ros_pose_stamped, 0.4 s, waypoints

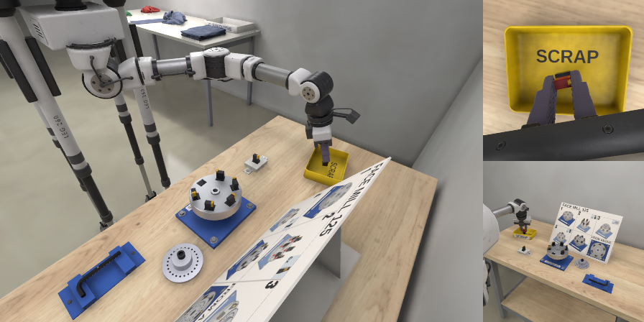R 856 362 873, 29 18 -94, 50 -87 -1, 18. Base. Camera 1058 -245 1329, -52 57 -64, 72 69 2
pose: {position: {x: 0.8561, y: 0.3622, z: 0.8730}, orientation: {x: -0.953, y: -0.251, z: -0.164, w: 0.051}}
gripper: {position: 0.0183}
base: {forward: 0.0000, left: 0.0000, turn_left: 0.000}

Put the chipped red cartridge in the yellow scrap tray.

pose: {position: {x: 0.8560, y: 0.3622, z: 0.8562}, orientation: {x: -0.953, y: -0.252, z: -0.164, w: 0.050}}
gripper: {position: 0.0003}
base: {forward: -0.0001, left: 0.0000, turn_left: 0.000}
